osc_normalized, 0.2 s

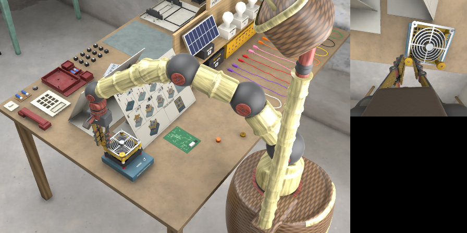R 733 218 936, 0 0 -100, -98 -20 0, 24. Base. Camera -290 1011 2323, 44 -56 -70, -78 -62 0

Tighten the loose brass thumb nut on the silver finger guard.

[0.004, -0.001, 0.000, 0.001, 0.003, -0.637, 0.86, 0.000, 0.000, 0.000]
